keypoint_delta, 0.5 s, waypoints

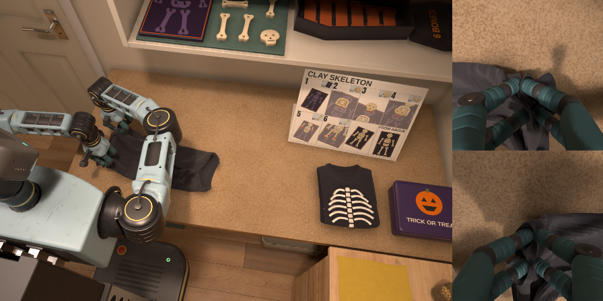R -406 1077 684, -1 100 0, 97 1 -24, 0, tips 19 -1 130, 19 14 130, -19 12 127, -19 -4 125. L -439 1077 547, 0 100 0, -96 0 27, 0, tips 18 -1 129, 19 -13 131, -19 -3 126, -19 15 128. Base. Camera 1164, 0 88 47, 100 0 0

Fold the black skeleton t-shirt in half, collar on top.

R540466490499499498499499498t500526480i500460472m500470479r500527480 L540466489498500499498500498t500474480i500544466m500528478r500468479 B500500500
